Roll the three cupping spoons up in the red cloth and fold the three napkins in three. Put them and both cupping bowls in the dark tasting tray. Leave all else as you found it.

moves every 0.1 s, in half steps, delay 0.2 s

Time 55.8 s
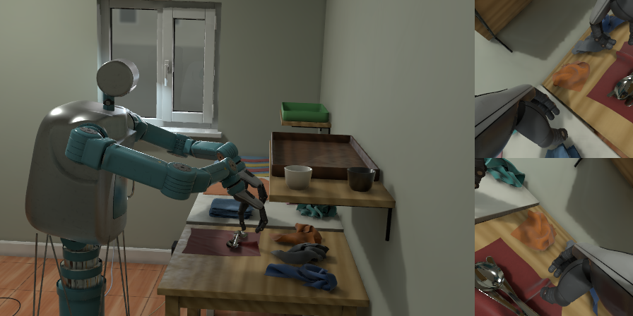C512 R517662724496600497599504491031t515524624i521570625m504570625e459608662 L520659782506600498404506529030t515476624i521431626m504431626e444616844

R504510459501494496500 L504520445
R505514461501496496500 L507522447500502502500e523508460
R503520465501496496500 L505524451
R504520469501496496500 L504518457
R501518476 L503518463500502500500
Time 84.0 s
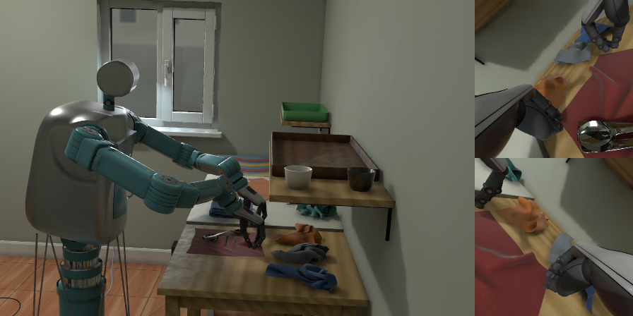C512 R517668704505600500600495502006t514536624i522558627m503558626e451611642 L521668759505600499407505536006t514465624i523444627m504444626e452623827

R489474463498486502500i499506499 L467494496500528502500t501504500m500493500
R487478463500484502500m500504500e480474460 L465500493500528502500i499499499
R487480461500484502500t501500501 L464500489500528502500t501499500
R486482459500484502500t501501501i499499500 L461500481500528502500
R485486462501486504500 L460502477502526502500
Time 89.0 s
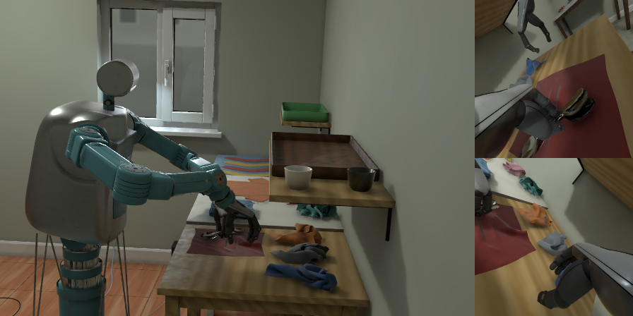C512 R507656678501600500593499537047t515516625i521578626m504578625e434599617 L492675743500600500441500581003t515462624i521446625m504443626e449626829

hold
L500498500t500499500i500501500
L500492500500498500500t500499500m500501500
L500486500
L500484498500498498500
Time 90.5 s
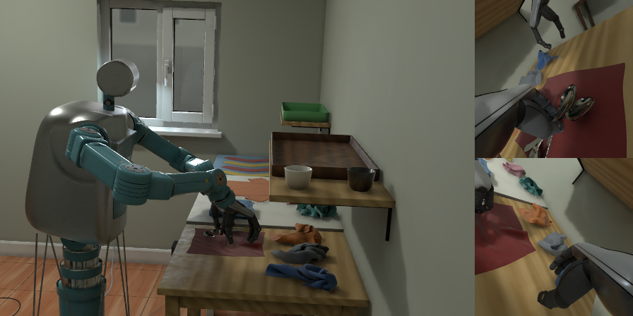C512 R508656678501600500593500537047t515516625i521578626m504578625e434599617 L491671740500600500423500564002t515462625i521447625m504443625e449629825

L496500486502478500500t500499500
L496498486502478500500e505506475
L496500486500480500500e505506475
L498498488500480500500e503508475
L496500488500478500500e500512474
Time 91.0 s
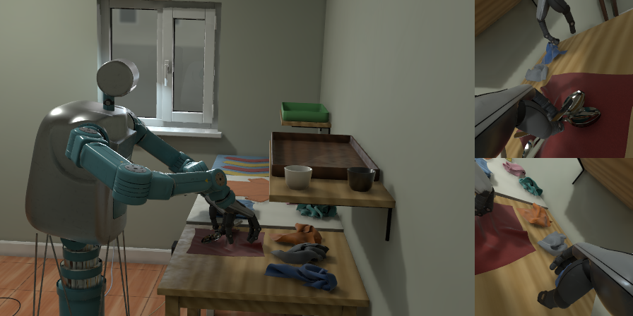C512 R508656678501600500593499537047t515516625i521578626m504578625e434599617 L490671736500600500412500548002t515463625i521447626m504444625e450632819

L496500488500478500500e500510474
L496502488500480500500
L499500490500480500500
L497500490500478500500
L499500490502478498500
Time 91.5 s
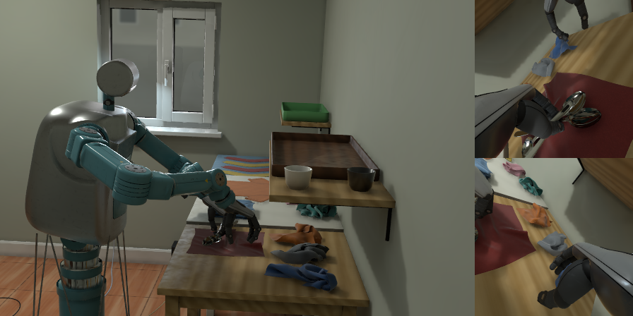C512 R507656678501600500593500537047t515516625i521578626m504578625e434599617 L489671733500600500405500531002t515463625i521447625m504444625e450634812

L499502492502480498500i500500499
L497502492500482500500
L497502492500484500500
L499500494500486500500
L499500494500488500500i500500501
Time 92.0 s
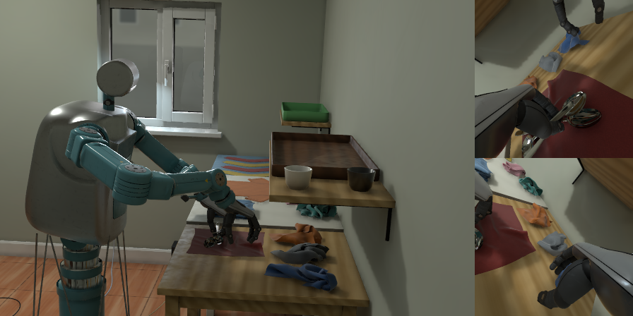C512 R508656678501600500593499537047t515516625i521578626m504578625e434599617 L489671731500600500401500513002t515463625i521447625m504444625e449637805

L499500496500490500500
L500500498500494500500i500501500
hold
L500500498500498500500
hold
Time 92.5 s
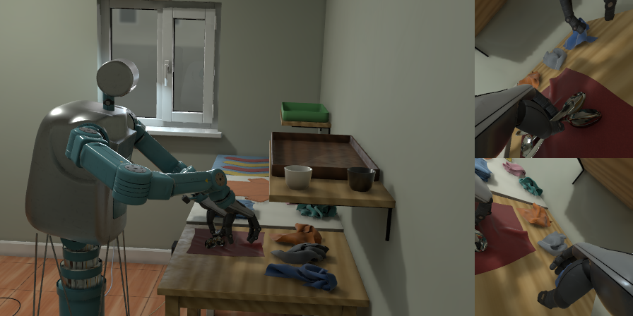C512 R508656678501600500593499537047t515516625i521578626m504578625e434599617 L488671730500600500400500503002t515462625i521447626m504444625e449638801

L498500500
hold
hold
hold
L499502496
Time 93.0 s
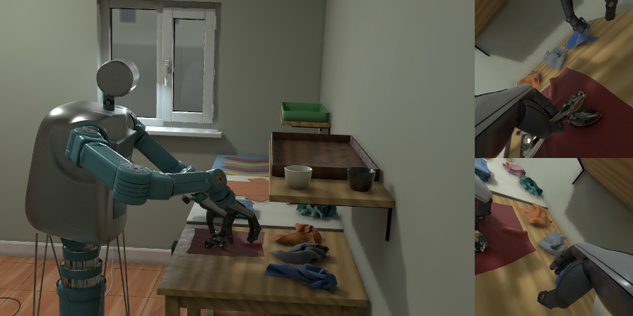C512 R508656678501600500593499537047t515516625i521578626m504578625e434599617 L488671730500600500400500502002t515462625i521447625m504444625e449638801

L501506494
L499508492500502500500
L499510492
L499510492
L499508492
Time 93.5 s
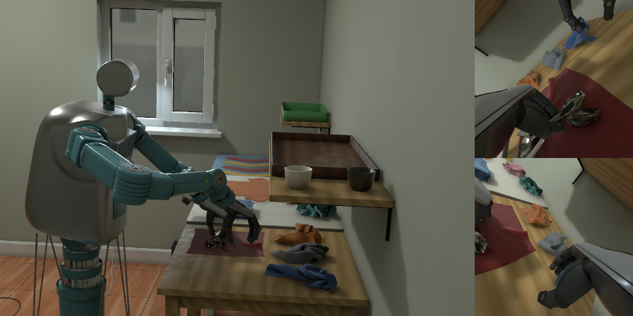C512 R507656678501600500593499537047t515516625i521578626m504578625e434599617 L488672729500600500400500502002t515462625i521447625m504444625e449638800

L499504494
hold
hold
hold
L500500500
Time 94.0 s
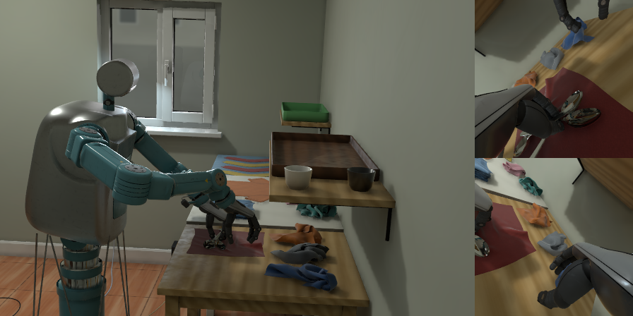C512 R507656678501600500593499537047t515516625i521578626m504578625e434599617 L488674727500600500400500503002t515462625i521447625m504444625e448639799

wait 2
Lt500501500i500499500m500499500
L500500500t500502500i500498500m500498500
Lt500503500i500497500m500497500
Lt500504500i500496500m500497500
Lt500508500i500490500m500491500
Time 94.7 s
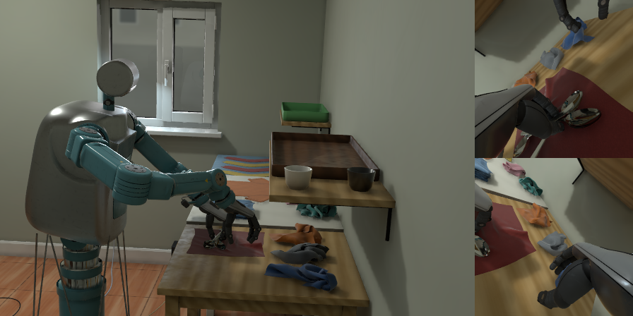C512 R507656678501600500593499537047t515516625i521578626m504578625e434599617 L488674727500600500400500503003t515463625i521447625m504443625e448639799

Lt500512499i500485500m500486499
Lt500512500i500486501m500487500
Li500491500m500494500
hold
hold
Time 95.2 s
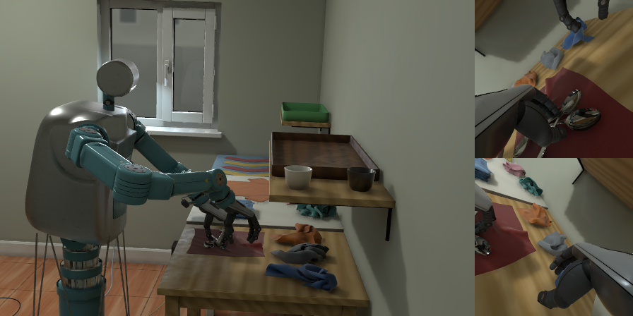C512 R507656678501600500593499537047t515516625i521578626m504578625e434599617 L488674727500600500400500503031t515475624i521431625m504428625e448639799

hold
hold
hold
hold
hold
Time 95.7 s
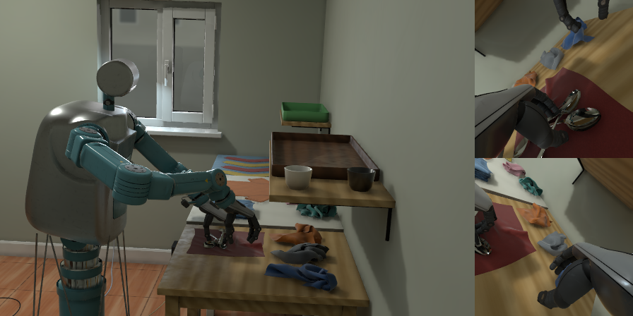C512 R507656678501600500593499537047t515516625i521578626m504578625e434599617 L488674727500600500400500503037t514479625i521428625m504427625e448639799

hold
hold
L500492500t501505499i500495500m500495500
L500482500t501510499i500489500m500490500
L500474498t500515500i500485500m500485500
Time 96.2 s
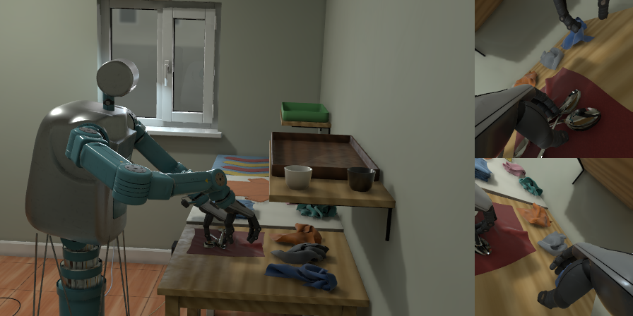C512 R507656678501600500593499537047t515516625i521578626m504578625e434599617 L488674727500600500400500503037t514479625i521428625m504427625e448639799

L499472496t500517500i500483500m500484500e512486496
L501476494498500502500t500516500i500485500m500484500
L501480494i500490500
L499486492
L498488488500502500500
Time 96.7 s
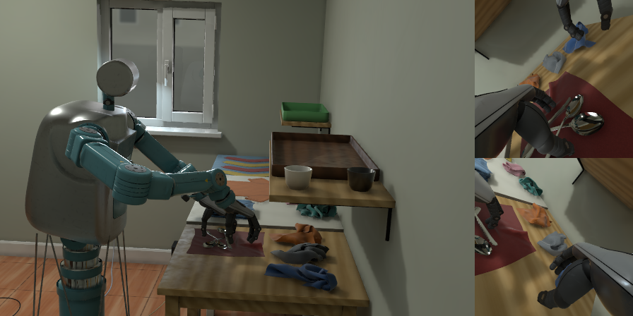C512 R508656678501600500593499537047t515516625i521578626m504578625e434599617 L488669727500600500400500503073t515497625i521408625m504409625e450636798

L497490480
L495490477500504500500
L494494475
L494496473
L495498477500502500500
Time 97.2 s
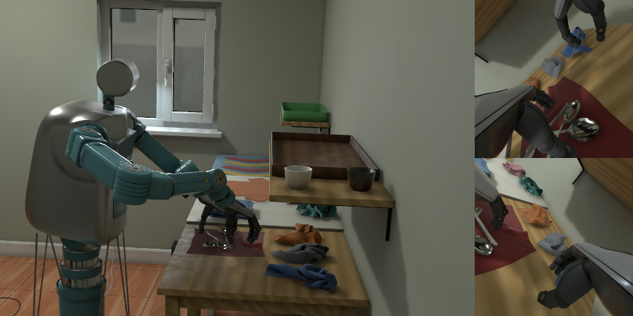C512 R507656678501600500593500537047t515516625i521578626m504578625e434599617 L487665722499600499400499504089t515505624i521401625m504401625e451635794

L496498482
hold
hold
hold
L506500499500496500500t500494500i500506500m500506500
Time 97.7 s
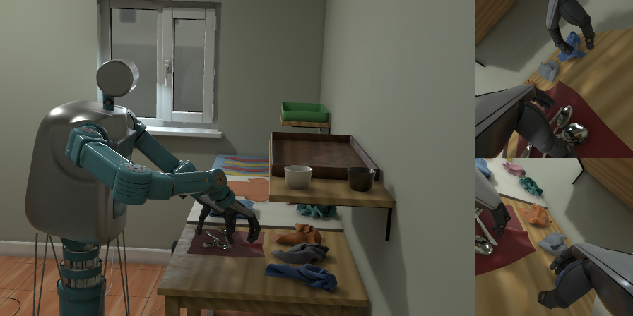C512 R507656678501600500593499537047t515516625i521578626m504578625e434599617 L486664717499600500400499506089t515505624i521401625m504401625e451635790

L510500499500492502500t500488500i500511500m500511500
L514500498501490504500t500488500i500512500m500512500
L514500498499486504500t500488500i500512500m500512500
L516502498499484504500t500488500i500512500m500512500
L514502498499484506500t500489500i500512500m500512500
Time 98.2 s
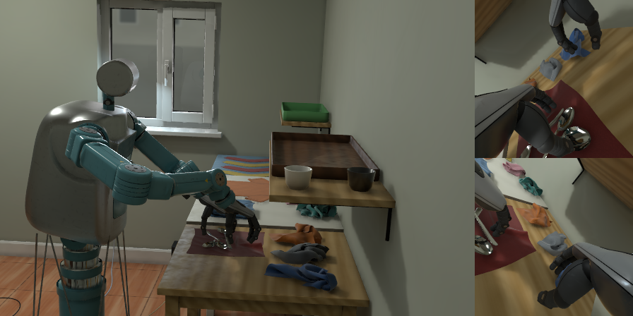C512 R507656678501600500593499537047t515516625i521578626m504578625e434599617 L488665717497600500400497500065t515493624i521413625m504413625e451634788

L514500500501484506500t500490500i500512500m500512500e510488486
L512500500501486506500t500491500i500505500m500507500e513482490
L512502498499486504500t500493500i500505500m500505500e511484490
L510502499499484504500t500497500i500504500m500504500e509486489
L510502499499484504500i500502500m500501500e509486489
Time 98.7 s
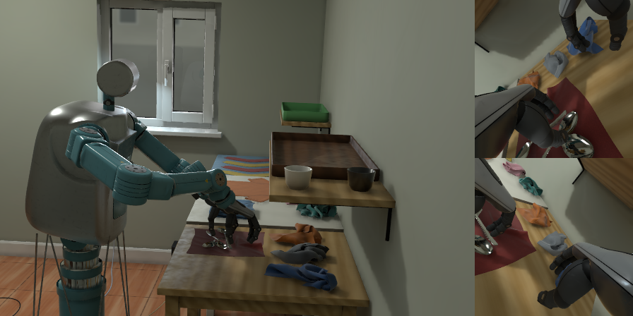C512 R508656678501600500593499537047t515516625i521578626m504578625e434599617 L492665717492600498401492486033t515477625i521429626m504429625e453632784

L510502499499484506500t500495499i500504499m500503499e507486489
L508502501501484506500t500499500i500502500m500501500e507486489
L504506501501486506500t500496499i500504499m500502499e505488489
L504510499500490502500t500501500i500499500m500499500
L504514499e504494501
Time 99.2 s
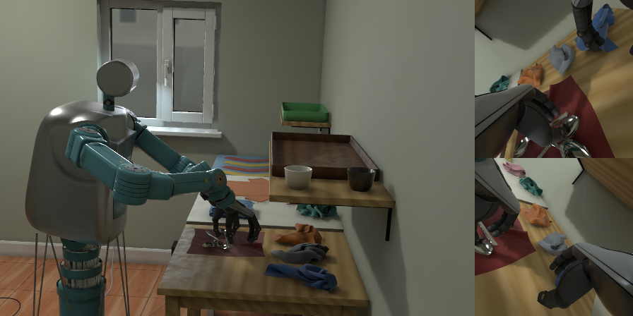C512 R507656678501600500593499537047t515516625i521578626m504578625e434599617 L494666717488599497405487472025t515473624i521434625m504433625e455628781

L502518500m500499501e507494505
L502516500e505494505
L500510500e503498504
Le500498502
hold
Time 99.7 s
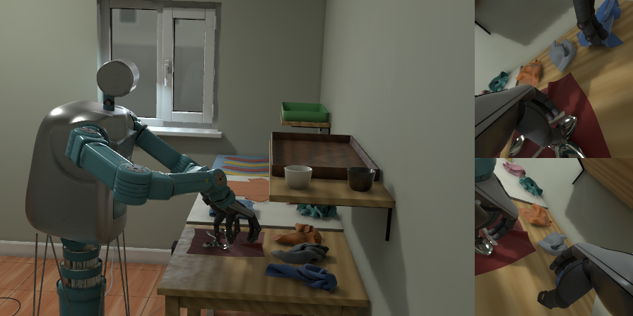C512 R508656678501600500593500537047t515516625i521578626m504578625e434599617 L494669716487599496406487469026t515474624i521433625m504432625e456626780

hold
hold
L500506500
L500512500498500502500e505496503
L500514500e507492505
L500512502e507492505
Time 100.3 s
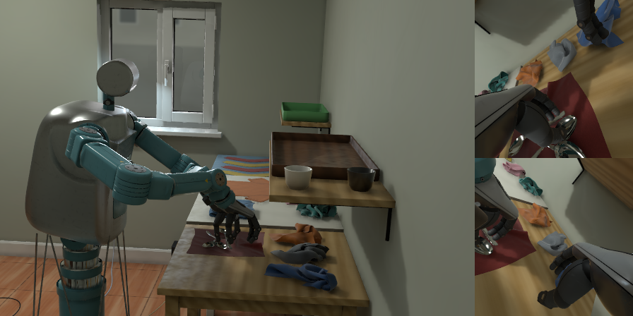C512 R508656678501600500593499537047t515516625i521578626m504578625e434599617 L494670716488599496406487469026t515474624i521433625m504432626e456626781

L498512500500498500500e505494503
L498512500e504496501
L500508500e502498502
hold
hold
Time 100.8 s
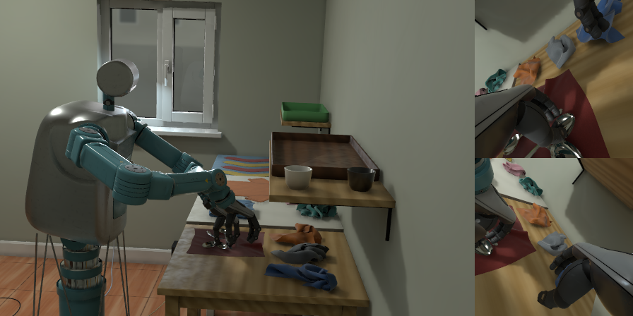C512 R507656678501600500593499537047t515516625i521578626m504578625e434599617 L494673717487599495406486468026t515474624i521433625m504432626e457625782

hold
Lt500498500i500501500m500503499
Lt500496500i500504500m500506499
Lm500505500
Lt500496500i500504500m500504500
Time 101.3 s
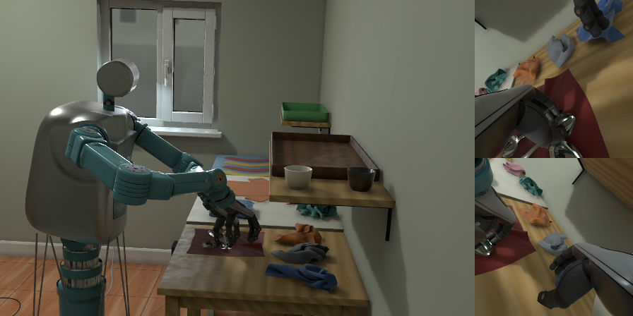C512 R508656678501600500593499537047t515516625i521578626m504578625e434599617 L494674717487599495406486468025t515473624i521433625m504433625e457625782

Lt500497500i500504500m500504500
Lt500497500i500504500m500505500
Lt500497500i500504500m500504500
Lt500496500i500504500m500505500
Li500504500m500505500
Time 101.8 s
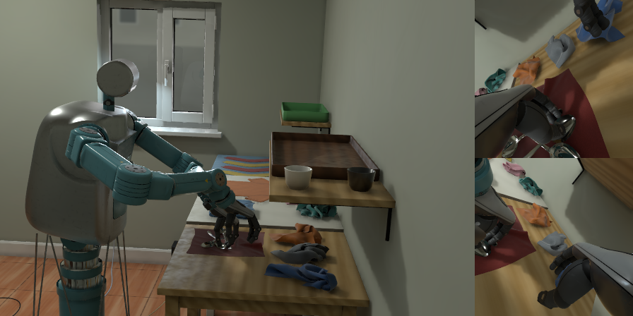C512 R507656678501600500593499537047t515516625i521578626m504578625e434599617 L494674717487599495406486468014t515468624i521439625m504440625e457625782

Lt500496500i500505500m500505500
Lt500496500i500505500m500505500
Lt500496500i500505500
Lt500496500
Lt500496500
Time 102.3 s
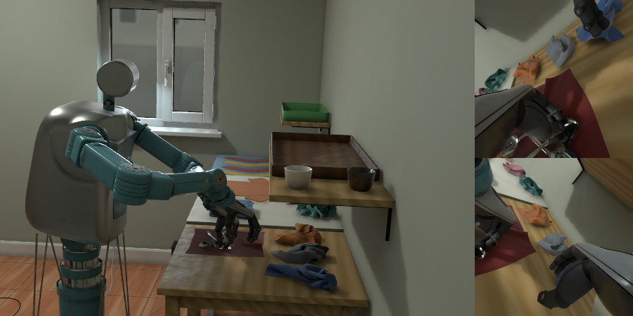C512 R507656678501600500593499537047t515516625i521578626m504578625e434599617 L494674717487599495406486468002t516463624i521445625m504447625e457625782

Lt500498499i500503499m500501499
Lt500492497i499507497m501503498
Lt501486495i499511496m501505498
Lt502485494i499511496m501504498
hold
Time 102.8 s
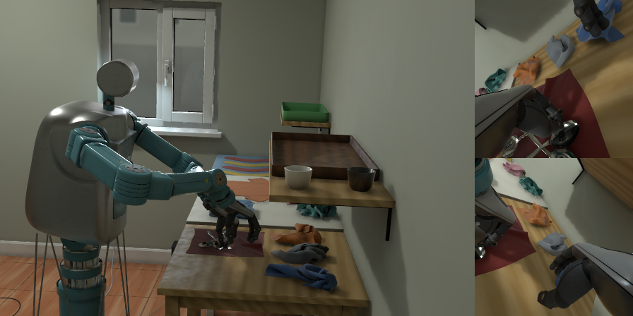C512 R507656678501600500593499537047t515516625i521578626m504578625e434599617 L494674717487599495406486468000t515459624i521450625m504450625e457625782

Lm500503498
L500498500500502500500t501493498i498505498m500498501
L498494500500506500500t500517504i500484503m499476505e507490507
L498488498500510498500t500543502i500456502m499452503e512484511
L498484498501514496500t500551499i500449499m500451499e512482512
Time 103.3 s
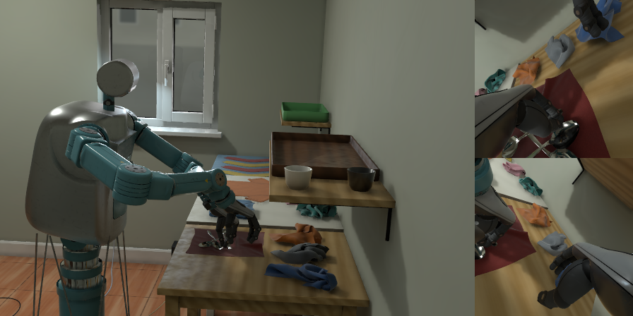C512 R507656678501600500593499537047t515516625i521578626m504578625e434599617 L494673717487599496406486469000t515458624i522450626m505449625e457625782

L496484501501514496500t500538496i498462495m500468496e510484513
L494486499501516496500t500519496m500485497
L494488499500516498500
L494490499500516498500
L492490499501514496500
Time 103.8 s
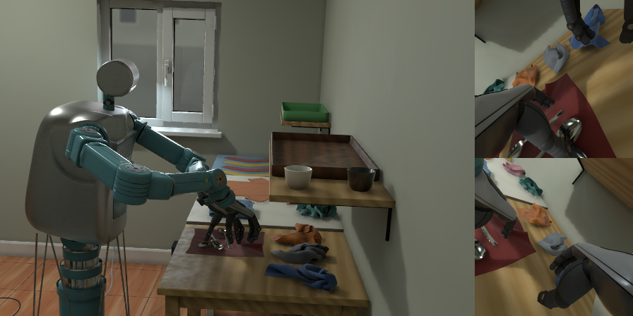C512 R507656678501600500593499537047t515516625i521578626m504578625e434599617 L493670716490599498402490481096t515511623i521398626m504395626e460621785

L492492497501514496500
L492494497500516498500
L490496499500516498500
L490496499500514498500
L490496497500514498500
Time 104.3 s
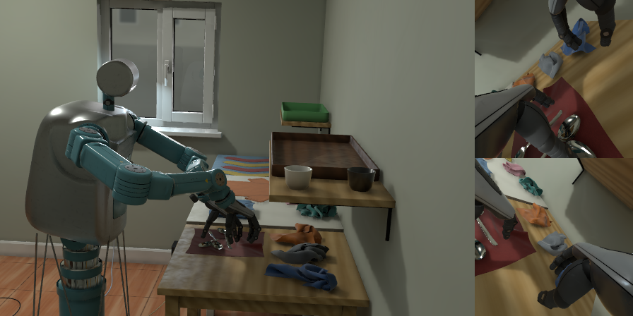C512 R507656678501600500593499537047t515516625i521578626m504578625e434599617 L491668716492600499401492494096t515512623i521398626m504394625e461620788

L492498497500512498500
L492500499500510498500
hold
hold
hold
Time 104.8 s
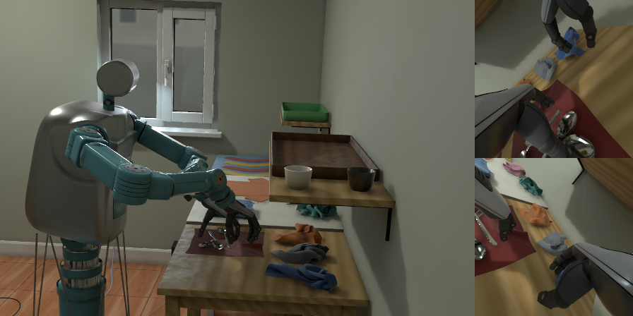C512 R507656678501600500593499537047t515516625i521578626m504578625e434599617 L489667716494600500400494506096t515512623i521398626m504394625e461620791

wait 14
L500506500
L500512500
L500516500502500498500
L498518500
L498520500
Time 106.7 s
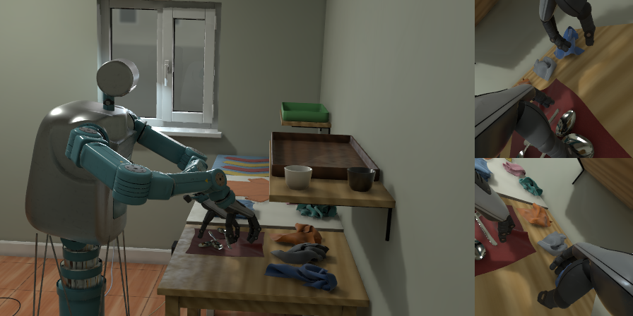C512 R507656678501600500593499537047t515516625i521578626m504578625e434599617 L489669716494600500400494506096t515512623i521398626m504394625e461621791

L500518500
L502516500e500500500
L500512500
L500506500
hold
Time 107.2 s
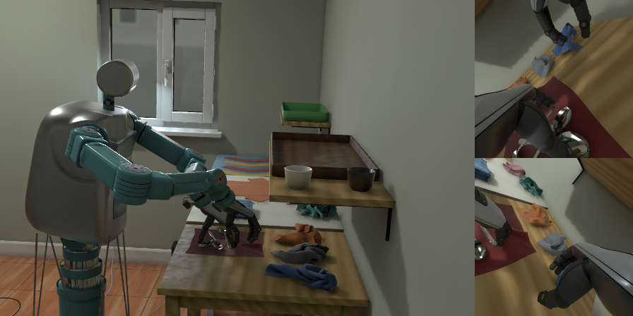C512 R507656678501600500593499537047t515516625i521578626m504578625e434599617 L489673716495600501400495506096t515512623i521398626m504394625e460622790

hold
hold
hold
hold
L498500500t500494502i500499500m500502500
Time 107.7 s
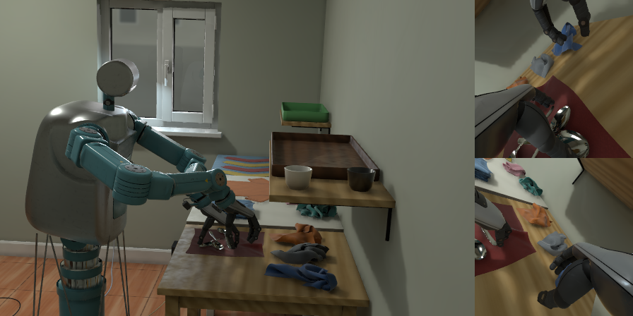C512 R507656678501600500593499537047t515516625i521578626m504578625e434599617 L489674716495600501400495506096t515512623i521398626m504394625e460622790

L494500501t500488502i500505500m500507500
L492502501t500484501i500509500m500512500
L494502501i500510500m500512500
L494500501t500491499i500509499m500512500
L494500501t500490500i500510500m500512500
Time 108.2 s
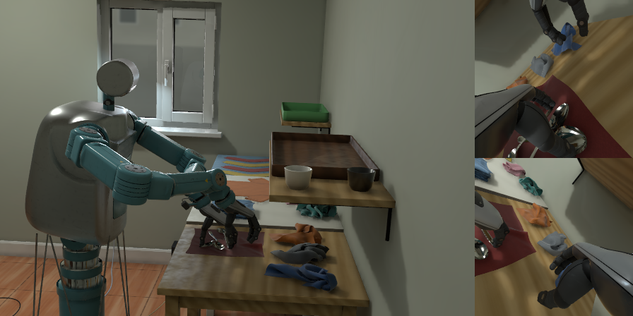C512 R507656678501600500593499537047t515516625i521578626m504578625e434599617 L488674716495600500400495506079t515498625i521406626m504403625e460622791

L494500499t500498500i500505500m500512500
L494502499t500498500i501500500m500500499
L492502499t500494500i500502500m500499500
L492500501t500491500i500504500m500499500
L494500501
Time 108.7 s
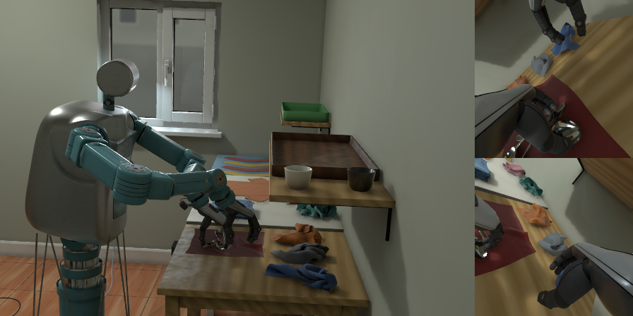C512 R507656678501600500593499537047t515516625i521578626m504578625e434599617 L486674716495600501400495506061t515491624i521414626m504416625e460623791

L494502501t500494500i500504500m500503500
L494502501t500494499i500504499
L494500501t501494499
L494498501i500503500
L494500501t500492499i500507500m500506499
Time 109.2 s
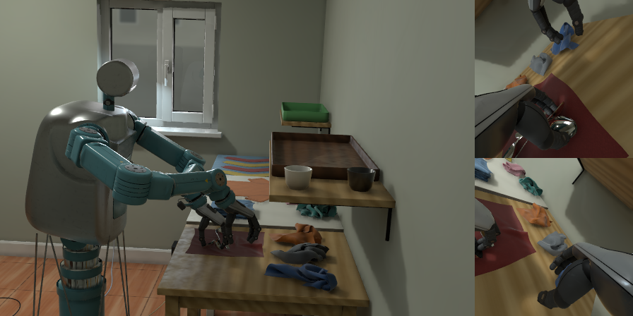C512 R507656678501600500593499537047t515516625i521578626m504578625e434599617 L484674716495600501400495506047t515481624i521420625m504418625e459624791

L494500501t500494499i500506500
L494500501t499507501i501500500m500505500
L494502499t499512501i500497500
L494502499
Lt500503500m500500501
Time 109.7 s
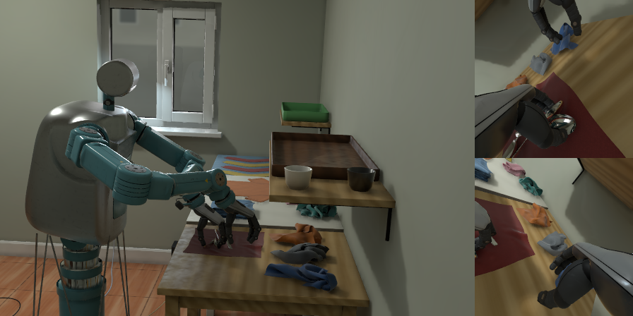C512 R507656678501600500593499537047t515516625i521578626m504578625e434599617 L483674716495600501400495506040t515479624i521425625m504423625e459624791

L498500500t500499500m500499500
hold
hold
hold
L500482500498504500500t500497500i500502500m500503500
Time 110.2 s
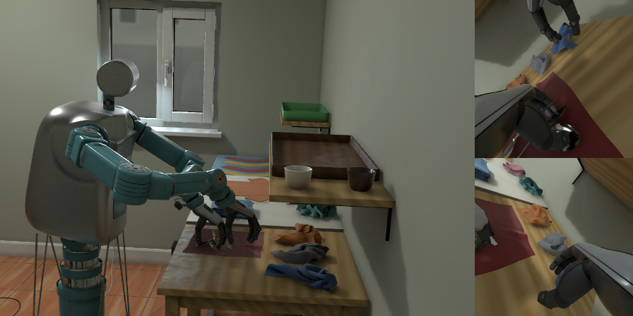C512 R507656678501600500593499537047t515516625i521578626m504578625e434599617 L482674716495600501400495506046t515484624i521423625m504423625e459624791

L500466500498508500500t500495500i500504500m500505500
L500462502500510498500t500495500i500504500
L498468502499512496500t500495500i500504500m500505500
L499476504499516496500t500496500i500504500m500504500e511480519
L497482505499522496500t500499500i500501500m500501500
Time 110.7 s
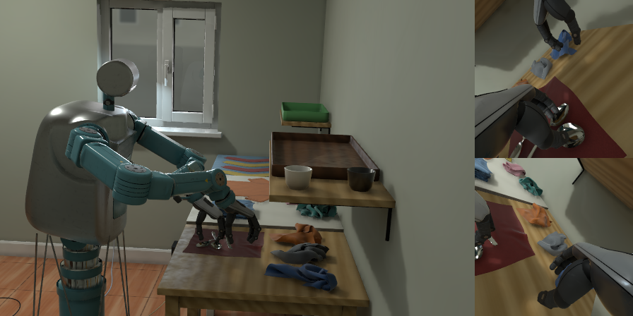C512 R507656678501600500593499537047t515516625i521578626m504578625e434599617 L482668716496600500401496512037t515479624i521427625m504427625e460622793

L495488507497524496500t500496499i500502500m500501500
L493490507497522496500t500498500m500501500
L491492509499522494500t500498500i500501500m500501500
L487494510499522494500t500495499i500503499m500502499
L487496510497522496500t500499500i501500500m500501500
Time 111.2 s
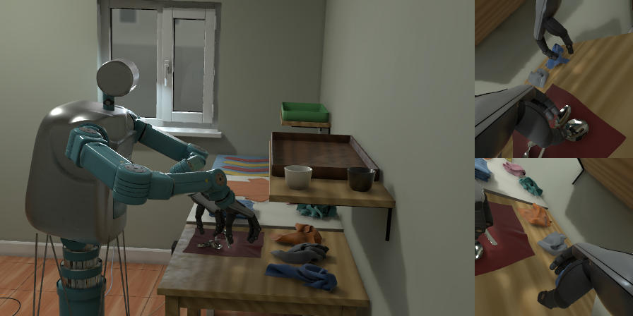C512 R508656678501600500593499537047t515516625i521578626m504578625e434599617 L481664717500600499404500528030t515475624i521430625m504430625e462619799

L487496510497520496500t500502500
L489498510499516496500t500503501i500499501m500499501
L493500507500512498500
L496500503
hold
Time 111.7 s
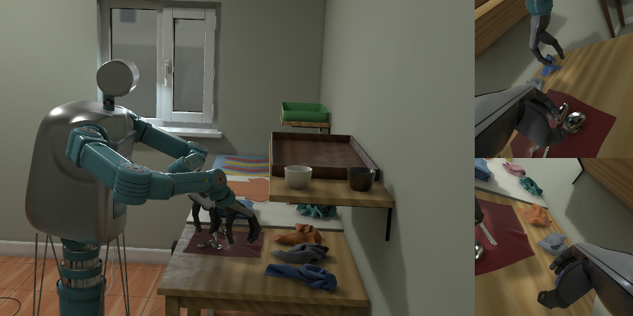C512 R507656678501600500593499537047t515516625i521578626m504578625e434599617 L478663720504600497411505546029t515475624i521431625m504431625e462618806

hold
R498500488 L497504496500504500500t500499500i500501500m500501500
R497498478 L495510495500508498500
R496498468500500502500 L493514491500510498500i500501500
R495498462 L491514491500512498500
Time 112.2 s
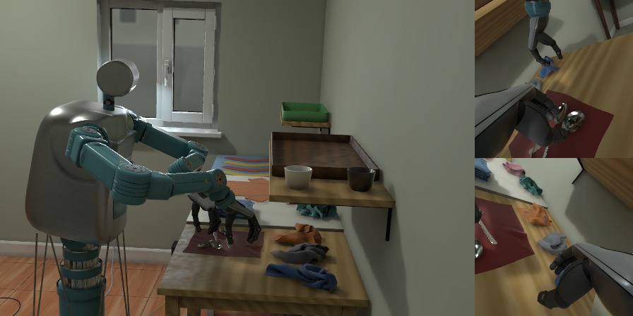C512 R507656678501600500593499537047t515516625i521578626m504578625e434599617 L477663720504600497413505549029t515475625i521431626m504431626e461618807

R496496460 L493516491500512498500
R494496458 L495518493500512500500
R495496460 L495518495500512500500e501498506
R495498460 L498518498498512498500
R495496460 L500518500
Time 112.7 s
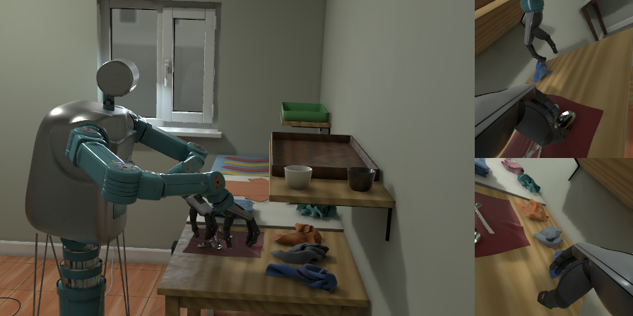C512 R506655668500600500593500537047t515516625i521578626m504578625e428597613 L476667718505600497418506558028t515475625i521432625m504432625e461619807

R493496461 L498520500500502500500
R493496463 L500518500
R493496465 L500516500
R496496472 L500514500
R497496480 L500510500
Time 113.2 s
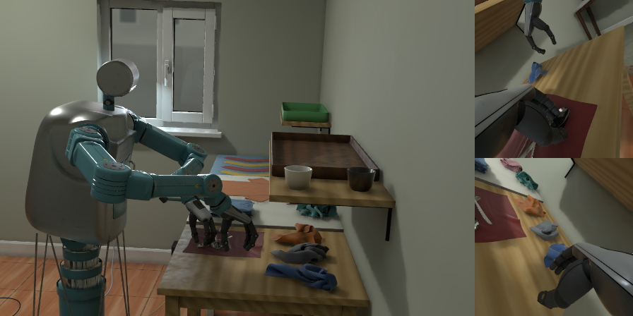C512 R504654658500600500593500537047t515516625i521578626m504578625e422596609 L475672717506600496422507562028t515475625i521432625m504432625e460620808

R499498490 L500506500
hold
hold
hold
hold
